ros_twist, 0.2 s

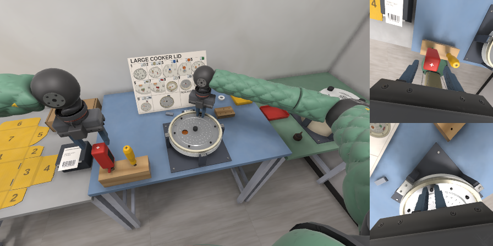R 702 -187 104, 0 0 -100, -52 -86 0, 16. L 493 214 251, 0 0 -100, 6 -100 0, 62. Base. Head -10 48. Camera 141 -13 688, 66 -11 -74, -17 -99 0

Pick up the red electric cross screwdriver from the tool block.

right_twist: {linear: {x: 0.000, y: -0.003, z: 0.037}, angular: {x: 0.00, y: 0.00, z: 0.00}}
right_gripper: {position: 0.023}
left_twist: {linear: {x: -0.003, y: -0.004, z: -0.081}, angular: {x: 0.00, y: 0.00, z: 0.00}}
left_gripper: {position: 0.062}
cmd_vel: {linear: {x: 0.000, y: 0.000}, angular: {z: 0.00}}
head: {pan: 0.00, tilt: 0.00}
